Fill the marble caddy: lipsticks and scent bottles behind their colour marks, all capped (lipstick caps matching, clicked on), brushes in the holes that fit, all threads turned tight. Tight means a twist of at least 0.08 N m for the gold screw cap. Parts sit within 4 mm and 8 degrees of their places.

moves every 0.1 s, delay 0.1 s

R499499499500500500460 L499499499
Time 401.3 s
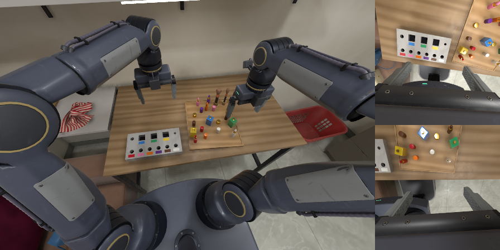C555 R554606338500600500597500523110e577536264 L473599350500600500597500523110e440537279

R495506502500502500460 L490499492
R487516507500504500460 L476500480
R478528513500508500500 L460499468
R472536517500511500460 L449499460
R469541519500513500460 L443499455
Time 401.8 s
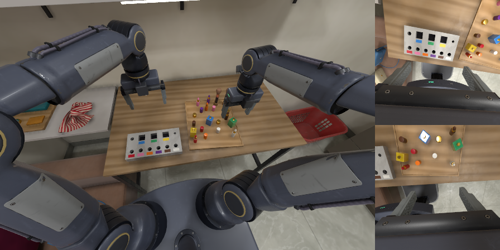C555 R545619344500600499599500511070e572534274 L456600337500600500597500523110e431533266

R469542520501514500460 L443500454
R469543520501514500470 L443499454
R469542520501514500500 L444499454
R469544520501514500500 L442499453
R471543519501513500500 L443499455
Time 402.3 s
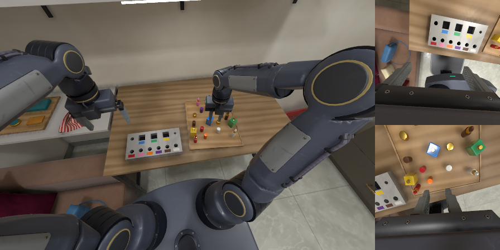C555 R531640354501600499599499488033e559536297 L429600316500600500597499523110e418534238

R474540517501512501500 L448499458
R479535514501511501500 L455499464
R487523509501508500500 L470499475
R494510504 L487499488
hold
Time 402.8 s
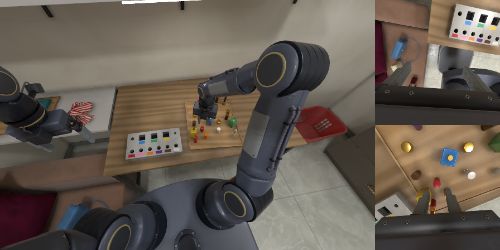C555 R522655360501600500596499473033e548541311 L410600301501600500597499523110e416538223

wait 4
R501499499
hold
hold
R501502499
R501519499
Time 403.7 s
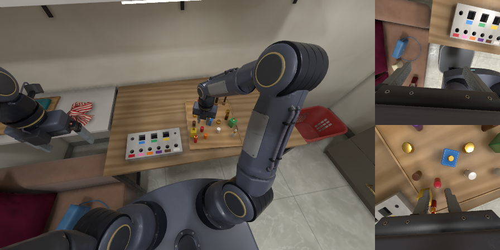C555 R522655360500600500596500473033e548541311 L410599301500600500597500523110e416538223

R501538499
R500544499 L500499499
R500535499500500501500
R501520499
R501506499
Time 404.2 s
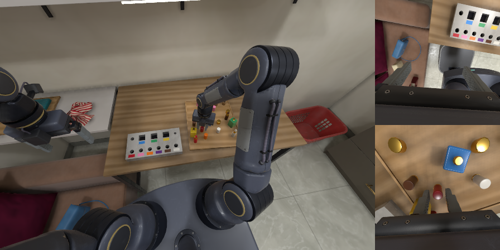C555 R522672360500600500596500473033e543548321 L410599301500600500597500523110e416538223

hold
hold
R500501500500500500467 L498500497
R500503500 L495500495
R501502500 L492499492
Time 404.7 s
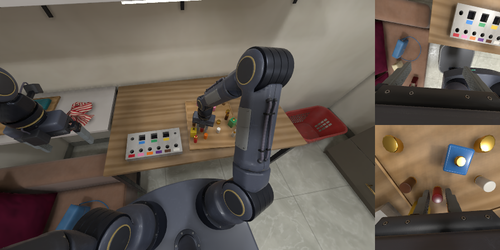C555 R522672360500600500596500473033e543549322 L409599301500600500597500523110e416538223

L491499491
L490499490
L490500491
L490500491
L490500491
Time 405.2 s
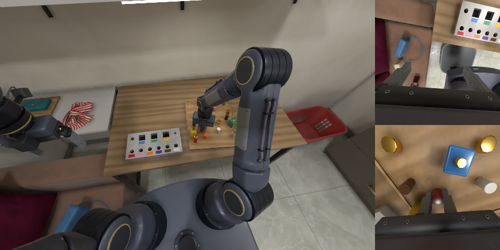C555 R522673361500600500596500473020e543549322 L404599297500600500597500523110e416539219

L490499491
L490499491
L490499491
R500497499 L490500490
R500485499 L490500491
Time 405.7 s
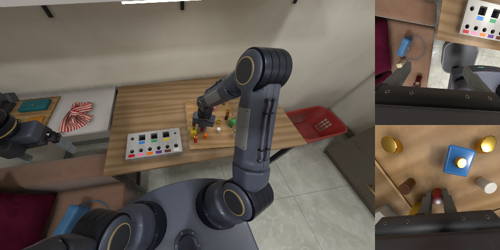C555 R522672361500600500596500473020e543549322 L398599292500600500597500523110e416540216

R500469499500499500500 L490500490
R498455495500496500500 L490499490e498503495
R494449487500492500500 L490499491
R486457473500490500500 L490499491
R479472462500489500500 L490499491
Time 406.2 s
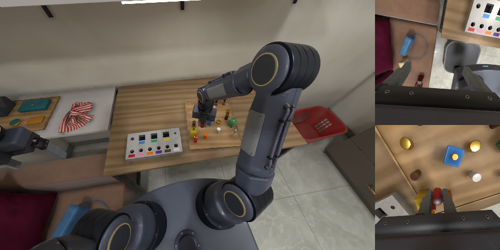C555 R520654357500600500598500480020e549539307 L393600288500600500597500523110e416541213

R480493462499490499500 L491499492
R484507469499492500500 L493500494
R491510482499495500500 L496500496
hold
hold
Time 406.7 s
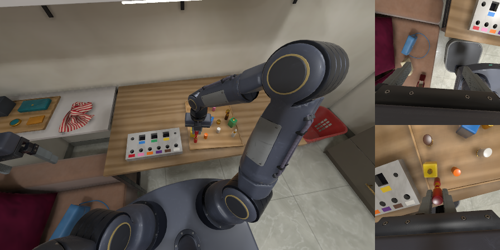C555 R512652343500600500600500494020e548537303 L389600285500600500597500523110e417541212

hold
R501500499
R501501499
R501508500
R500516500
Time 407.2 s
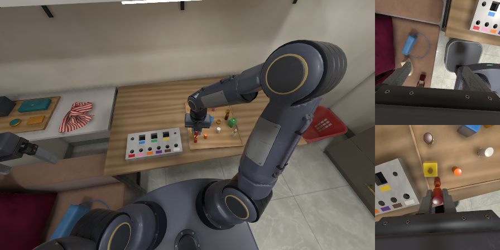C555 R512653343500600500600500494020e547537304 L389600285500600500597500523110e417541212

R500520500
R501518500
R501515499
R501514498
R501510498
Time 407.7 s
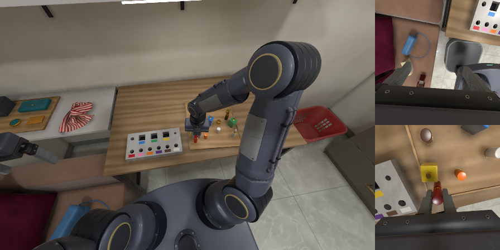C555 R512663343500600499600500494020e543540310 L389600285500600500597500523110e417541212

R502507499
R502508499
R502510498
R502510498500500500500
hold
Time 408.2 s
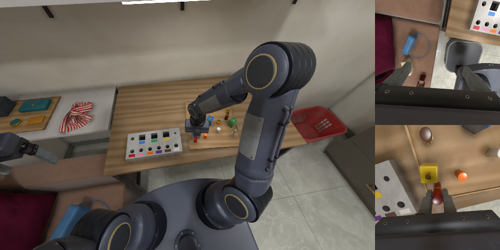C555 R512663344500600500600500494020e543540311 L389600286500600500597500523110e417541213

hold
R499489498
R494467498
R478452496
R463450491
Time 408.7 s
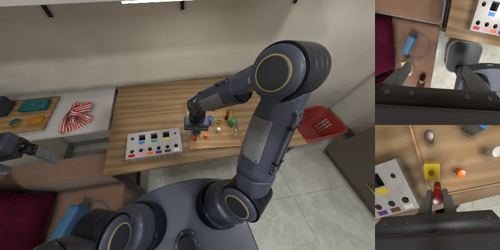C555 R508652342500600500600500494020e546537303 L389599285500600500597500523110e417541212

R449462488
R440474487
R435485486
R434491485
R434498485
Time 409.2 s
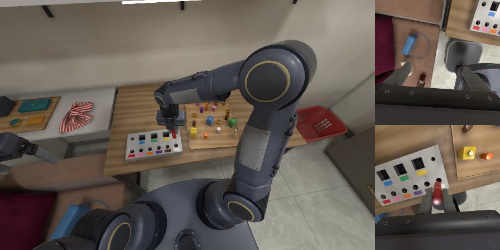C555 R478639336501600500600499494020e532537301 L389600285500600500597500523110e417541212

R434502485
R434507485
R434511486
R437517486
R440522487
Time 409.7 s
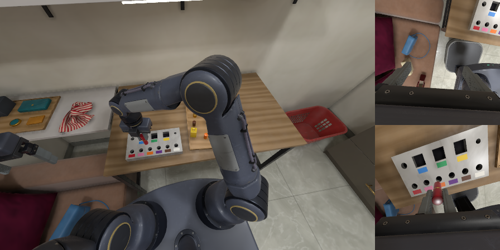C555 R440645329501600499600499494020e506547303 L389600285500600500597500523110e417541212

R454526490
R469527493
R486518497
hold
hold
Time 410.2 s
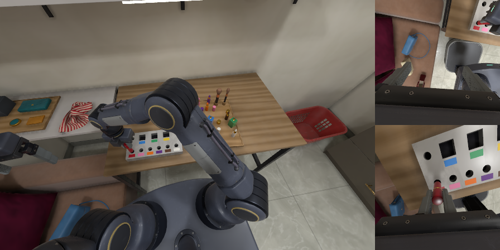C555 R429654326500600500600500494020e493557303 L390600285500600500597500523110e417541212

hold
hold
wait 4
R502503500
R502506500
R501509500
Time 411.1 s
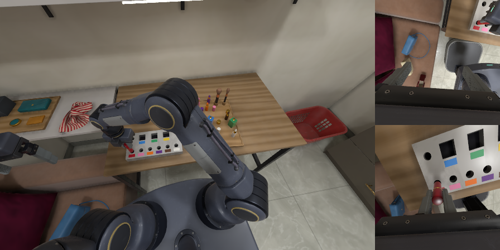C555 R429655327500600500600500494020e493557304 L390600285500600500597500523110e417541212

R501509499
R501509499
R502509500
R501509500
R501508500
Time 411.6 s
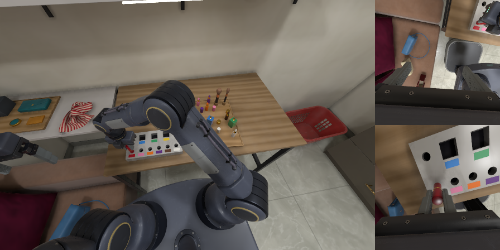C555 R429661327500600500600500494020e491559305 L390600285500600500597500523110e417541212

R501504499
hold
hold
R501500499500500500513
R501499499
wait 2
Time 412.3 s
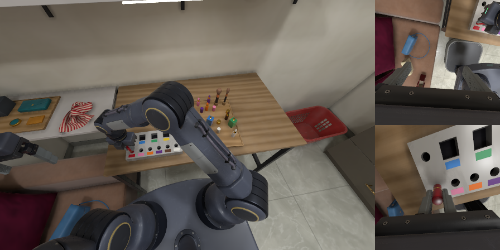C555 R429662327500600500600500494020e491560304 L390600285500600500597500523110e417541212

hold
hold
R501499500
hold
R501497500
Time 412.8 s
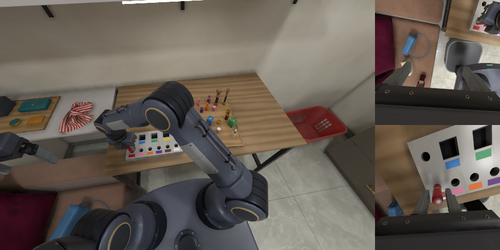C555 R429662327500600500600500494033e491560305 L390600285500600500597500523110e417541212

R501493499
R501480499
R504468501
R517462510502500500500
R533463520503501500500
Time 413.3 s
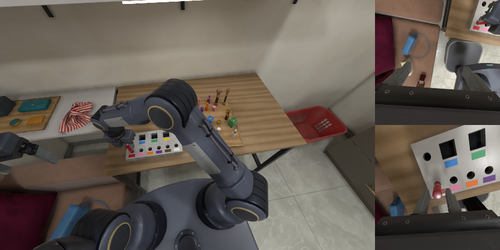C555 R430653327500600500600500494033e496554303 L390600285500600500597500523110e417541212

R546473529503501500500
R552484533503500500500
R555492534503500499500
R555495535503500499500
R555498535503500499500
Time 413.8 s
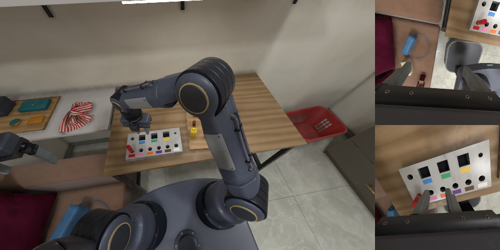C555 R454642343500600506600500493033e515544306 L389600285500600500597500523110e417541212

R555500535504500500500
R555502534504500500500
R555502534503500500500
R555503535503500499500
R555504535503500499500
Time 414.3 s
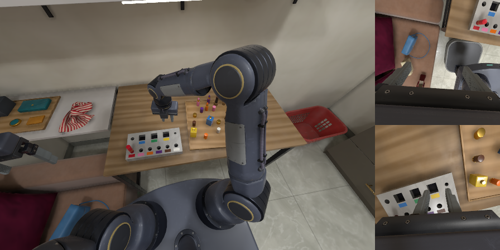C555 R482643361500599511600501493033e530541309 L389600285500600500597500523110e417541212

R555505534503500500500
R554505534504500500500
R554506534504500500500
R554507534504500500500
R553508534503500500500
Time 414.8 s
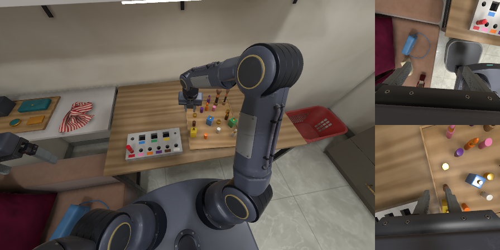C555 R510646379501599517600501494033e543543314 L389600285500600500597500523110e417541212

R553508534503500499500
R554509534504500499500
R551510532504500500500
R545511528503501500500
R535511522502500500500
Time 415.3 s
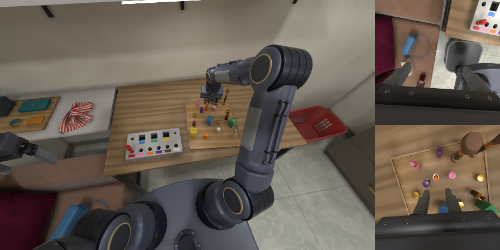C555 R538652396501597523600500494033e553549322 L389600285500600500597500523110e417541212

R518506512502500500500
hold
hold
R500499499
hold
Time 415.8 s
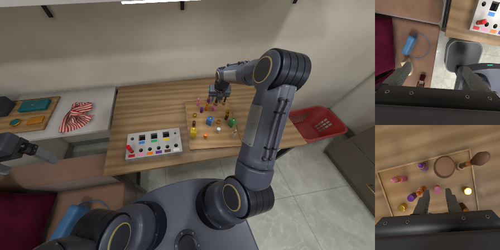C555 R544654401501597524600500493033e555551324 L389600285500600500597500523110e417542212

hold
hold
R499499499
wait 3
R500520499
R500539499
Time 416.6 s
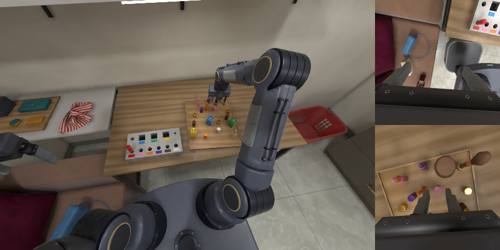C555 R544654401501597525600500493033e554552325 L389600285500600500597500523110e417541212

R501544498
R501534499
R500520498
hold
hold
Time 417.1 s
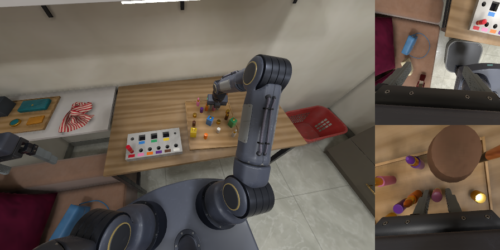C555 R544672400501597524600500493033e553559331 L389600285500600500597500523110e417542212

hold
R500500501500500500467
R500502501
hold
R500500500
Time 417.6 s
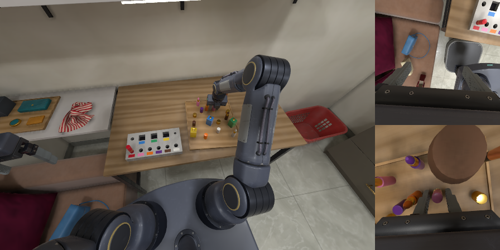C555 R544672401501597524600500493031e553560332 L389600285500600500597500523110e417541212

hold
hold
hold
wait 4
R501497499
R501483499500499500500
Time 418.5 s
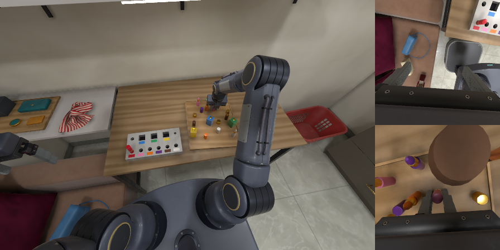C555 R544672401501597524600500493020e553560332 L389600285500600500597500523110e417541212

R498465500500497500500
R489449504500491500500
R477446509500483500500
R461458517500479500500
R449478522500479500500
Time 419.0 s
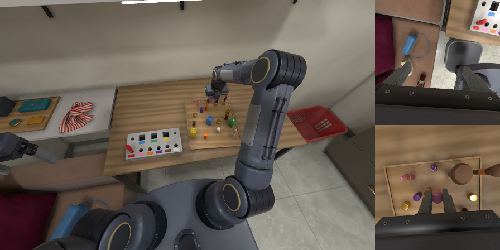C555 R535650405496597524599500514020e554553326 L389600285500600500597500523110e417541212

R451498521500482500500
R462509516500485500500
R480509508
R493504502501497500500
hold
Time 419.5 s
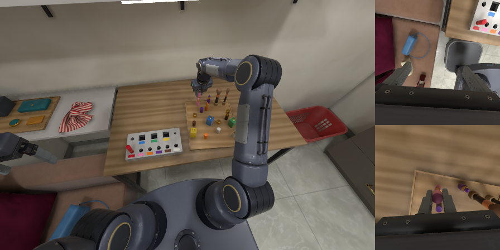C555 R519652412492597523594500535020e548560333 L389600285500600500597500523110e417542212

hold
R502507499e504505504
R502516499
R501520499
R500518499
